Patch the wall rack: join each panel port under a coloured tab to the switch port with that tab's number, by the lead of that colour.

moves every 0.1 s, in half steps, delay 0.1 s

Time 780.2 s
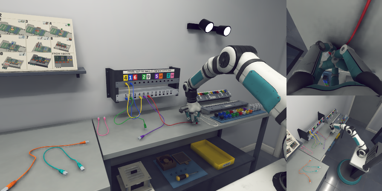C516 R589613478521598495544495590006t500496638i485504614m506511638r493516639l521507589e587507390

R499486498
R497480499
R496478501
R496478501
R494480499
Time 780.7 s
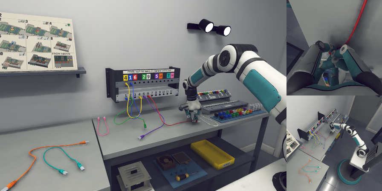C516 R588609478521598495544495590005t500497638i485504614m506511638r493516640l521507589e587506389

R497486499
hold
hold
hold
R489464483509478506500
R477432470518458512500
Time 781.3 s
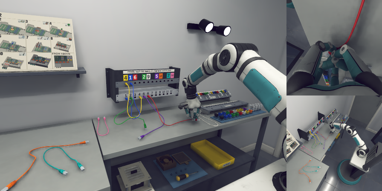C516 R587607478521598495544495590006t500496639i485504614m506510638r493515639l521507589e587505388

R470412463521450517500
R469418465517450518500
R464422471512446514500
R457426476508440509500
R448432480507438503500
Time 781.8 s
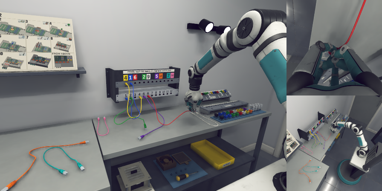C516 R579587471505599516503484599006t500496639i485504614m506510638r493515640l521507589e589482370

R444438482505436497500
R444444485504436492500
R444446485504438492500
R445446487503438491500
R443446488505436489500
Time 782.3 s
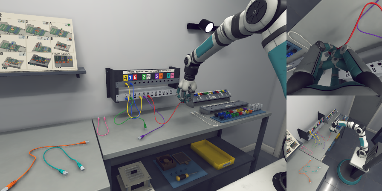C516 R564571467497598522448480583006t500496639i485504614m506510638r493515640l521507589e587475360

R442448489505436489500
R439450488506438491500
R434454492506438491500
R432460493506438491500
R429462495508438490500
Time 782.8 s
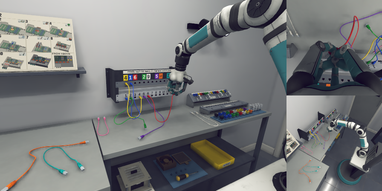C516 R549559464494597524412483544006t500496639i485504614m506510638r493515639l521507589e583473355

R427464496508438490500
R427464496507438488500
R427464499507438488500
R420466503508440490500
R415470510507442493500
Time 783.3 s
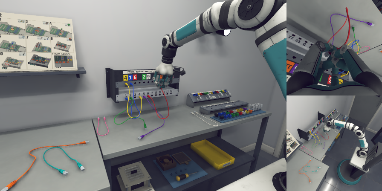C516 R527549463489596525402494482005t500496639i485504614m506510638r493515640l521507589e577475356

R411476519507452496500
R414482527506462498500
R426494531504474499500
R443502534503482501500
R462510533501490502500
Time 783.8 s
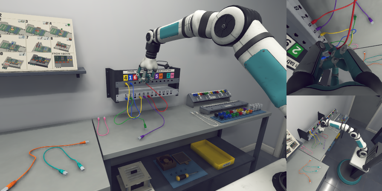C516 R506543468484596524416500445006t500496639i485504614m506510638r493515640l521507589e566485365

R478516532501496502500
R487520531
R490518528
R494514523501500502500
R497508517
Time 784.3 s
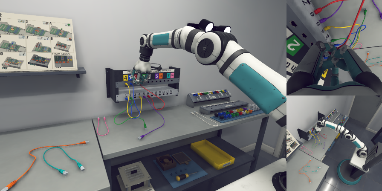C516 R496548477483596524420501440006t500496639i485504614m506510638r493515640l521507589e559499375

R498504511
R498504508
hold
R501500502
hold
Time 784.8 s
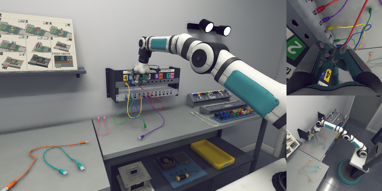C516 R495550481482595524420500440005t500496639i485504614m506510638r493515640l521507589e558506379

R503498498
hold
hold
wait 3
R506496498
hold
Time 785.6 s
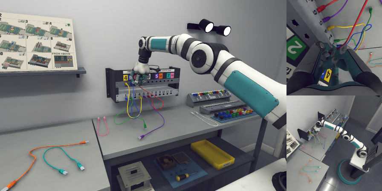C516 R495550481482595524420500440006t500496639i485504614m506510638r493515639l521507589e558506379

hold
hold
hold
hold
R503500498
Re500490500
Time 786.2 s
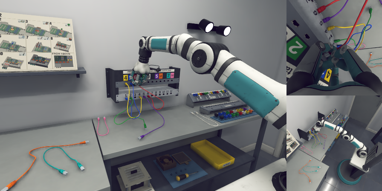C516 R495550481482595524420500440005t500496639i485504614m506510638r493515640l521507589e558506379

Re499476498
Re501466497
Re500464500
Re500464500
Re500466500
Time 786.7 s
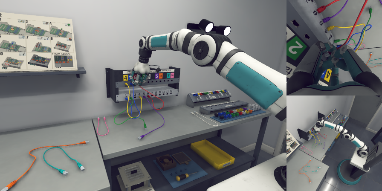C516 R495550481482595524420500440006t500496639i485504614m506510638r493515639l521507589e558498378

Re498472501
R503496498e498480501
Re498492501
hold
hold
